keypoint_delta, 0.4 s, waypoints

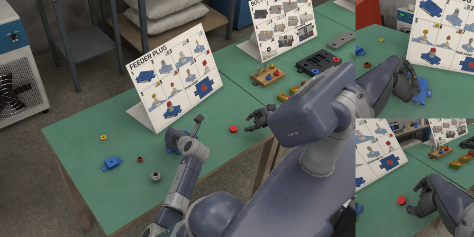R 276 998 965, -69 71 17, 23 0 97, 27, tips 16 18 124, 15 76 125, 6 43 75, -10 40 66, -21 39 59. L 17 998 913, 29 67 68, 92 0 -39, 0, tips 18 -35 106, 20 -55 108, 6 -45 62, -10 -43 56, -22 -42 51. Base. Camera 1051, 0 71 71, 100 0 0

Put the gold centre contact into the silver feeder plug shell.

R499500500502500504500500495t500499500i500500500m500500500r500500499l500500500 L500498500503500498495500502t500501500i500499500m500501501r500501500l501501501 B500500500
